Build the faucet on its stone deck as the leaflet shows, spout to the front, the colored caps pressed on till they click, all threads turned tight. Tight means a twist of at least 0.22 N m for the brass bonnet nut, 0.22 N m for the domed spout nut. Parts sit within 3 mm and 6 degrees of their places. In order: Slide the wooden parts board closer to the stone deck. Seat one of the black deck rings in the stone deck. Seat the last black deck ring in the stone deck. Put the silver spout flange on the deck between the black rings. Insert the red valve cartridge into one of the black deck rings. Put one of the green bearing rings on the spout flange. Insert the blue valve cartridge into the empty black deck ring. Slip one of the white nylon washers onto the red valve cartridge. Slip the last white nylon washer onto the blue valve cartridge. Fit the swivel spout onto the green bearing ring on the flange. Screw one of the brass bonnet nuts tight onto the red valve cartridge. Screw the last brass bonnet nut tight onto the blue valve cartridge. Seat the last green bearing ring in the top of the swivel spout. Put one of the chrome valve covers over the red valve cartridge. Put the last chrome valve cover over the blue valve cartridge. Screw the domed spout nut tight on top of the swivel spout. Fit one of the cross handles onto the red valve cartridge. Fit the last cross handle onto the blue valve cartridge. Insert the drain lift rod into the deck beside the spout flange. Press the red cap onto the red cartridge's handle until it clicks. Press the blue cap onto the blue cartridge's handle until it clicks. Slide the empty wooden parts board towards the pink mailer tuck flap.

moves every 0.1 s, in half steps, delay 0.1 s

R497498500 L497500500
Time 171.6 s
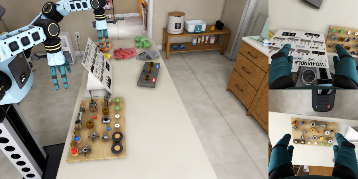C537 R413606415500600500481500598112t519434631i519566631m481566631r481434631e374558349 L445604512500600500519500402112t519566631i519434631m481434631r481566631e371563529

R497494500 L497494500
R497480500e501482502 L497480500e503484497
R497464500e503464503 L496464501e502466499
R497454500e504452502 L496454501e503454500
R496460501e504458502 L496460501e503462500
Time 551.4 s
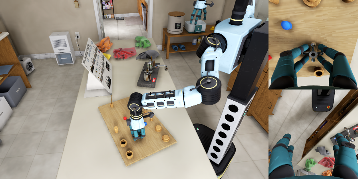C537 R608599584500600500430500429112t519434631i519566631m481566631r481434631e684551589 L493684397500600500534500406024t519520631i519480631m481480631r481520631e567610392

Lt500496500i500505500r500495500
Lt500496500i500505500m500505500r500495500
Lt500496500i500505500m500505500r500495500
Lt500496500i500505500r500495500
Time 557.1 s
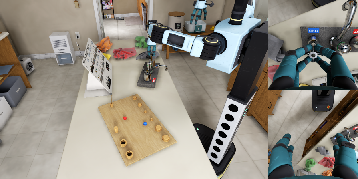C537 R608599585500600500430500429112t519434631i519566631m481566631r481434631e684551589 L524656571500600499478499402003t518510630i519491630m481490631r481510631e528590495

L500498494
hold
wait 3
L503506495
L505512493
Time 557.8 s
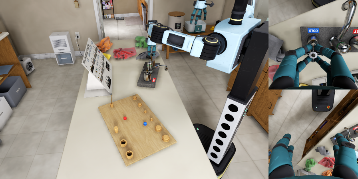C537 R608599585500600500430500429112t519434631i519566631m481566631r481434631e684551589 L524656570500600499478499402003t518510630i519491630m481490631r481510631e528589495

L505518493
L503520495
hold
L500508497
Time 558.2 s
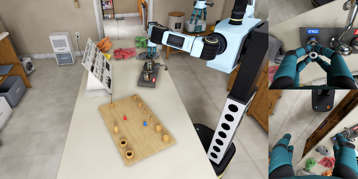C537 R608599585500600500430500429112t519434631i519566631m481566631r481434631e684551589 L524658570500600499478499403003t518510630i519491630m481490631r481510631e528591494

hold
hold
hold
L502512496
L502526496
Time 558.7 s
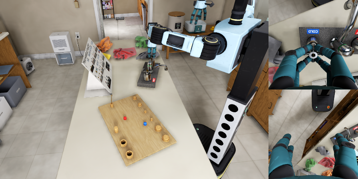C537 R608599585500600500430500429112t519434631i519566631m481566631r481434631e684551589 L524659570500600499478499402003t518510630i519491630m481490630r481509631e528591494

L502532496
L502530496t501495498i499509496m499509496r499491496
L502520496t500498500i500503499m500503499r500497499
Lt500501500i500499500m500499500r500501500
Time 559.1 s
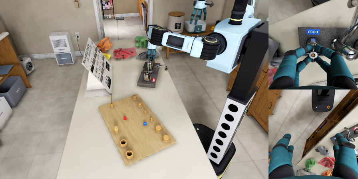C537 R608599585500600500430500429112t519434631i519566631m481566631r481434631e684551589 L524663570500600499478499402003t518510630i519491630m481490630r481509631e528593495

Lt500503500i500497500m500497500r500503500
Lt500505500i500495500m500495500r500505500
Lt500507500i500493500m500494500r500508500
Li500494500r500506500
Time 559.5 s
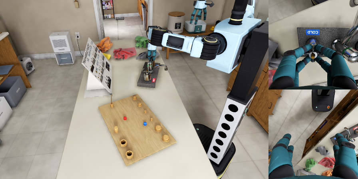C537 R608599585500600500430500429112t519434631i519566631m481566631r481434631e684551589 L524665570500600499478499402010t518513630i519487631m481487631r481512631e528594495

Lt500502500i500496500
L502496499t500500501i500499500
L502480499
L502460499
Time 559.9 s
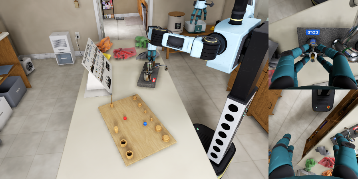C537 R608599585500600500430500429112t519434631i519566631m481566631r481434631e684551589 L524665570500600499478499402020t518518631i519482631m481482631r481518631e528594495

L500442497e500470494
L500436497e502466496
L500450497
hold
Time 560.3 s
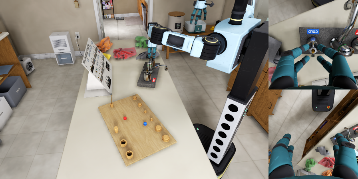C537 R608599585500600500430500429112t519434631i519566631m481566631r481434631e684551589 L524658570500600500478500402019t518518631i519482631m481482631r481518631e527590494

hold
hold
hold
L494488487t500504500i500496500m500496500r500504500
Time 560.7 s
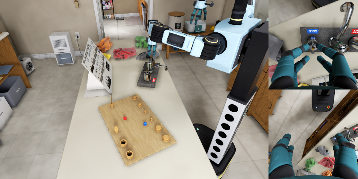C537 R608599585500600500430500429112t519434631i519566631m481566631r481434631e684550589 L524654570500600499478499402019t518518631i519482631m481482631r481518631e528588494

L484478472
L464476441
L445482413
L429488390e457488395
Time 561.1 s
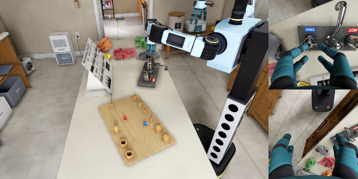C537 R608599585500600500430500429112t519434631i519566631m481566631r481434631e684550589 L521652565500600500478500402027t518521631i519479631m481478631r481522631e526587491

L421490378e460490387
L419492372500498500500e468492384
L419492372
L418492371
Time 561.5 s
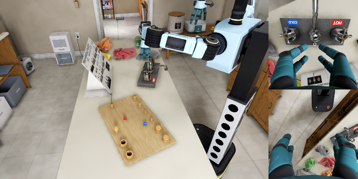C537 R608599584500600500430500429112t519434631i519566631m481566631r481434631e684551589 L509650547500600500478500402027t518522631i519478631m481478631r481522631e519585473

L418492371
L418492371
L418492371e505506400
L418492371e508508410
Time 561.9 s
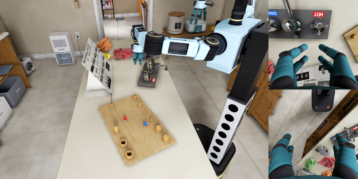C537 R608599584500600500430500429112t519434631i519566631m481566631r481434631e684551589 L497649529500600501479501402027t518522631i519478631m481478631r481522631e517587455

L418492371e513504416
L419490372
L417490374500498500500
L417490374
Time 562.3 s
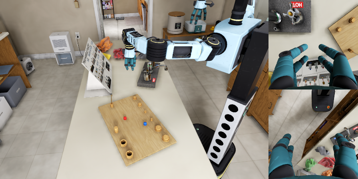C537 R608599584500600500430500429112t519434631i519566631m481566631r481434631e684551589 L483648507500600501479501402027t518522631i519478631m481478631r481522631e519588440

L417492374
L419492372
L419492372
L419490372
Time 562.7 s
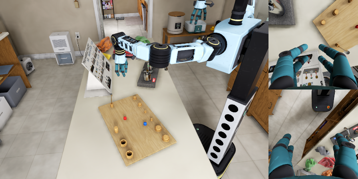C537 R608599584500600500430500429112t519434631i519566631m481566631r481434631e684551589 L469647487500600501479501402027t518522631i519478631m481478631r481522631e521590431

L419490372
L420492377e501494502
L426498384498498501500e495492512
L441518408e491500518
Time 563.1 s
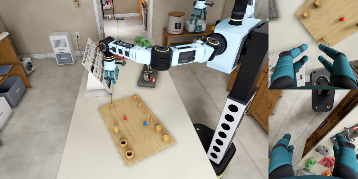C537 R608599584500600500430500429112t519434631i519566631m481566631r481434631e684551589 L456646467501600501479501402027t518522631i519478631m481478631r481522631e523591428

L459536435497498503500
L478542464
L490534485
L498520494
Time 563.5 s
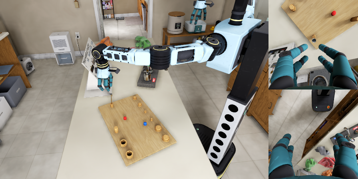C537 R608599584500600500430500429112t519434631i519566631m481566631r481434631e684551589 L449651456501600501480501402027t518522631i519478631m481478631r481522631e522592430

L502510499
hold
hold
hold
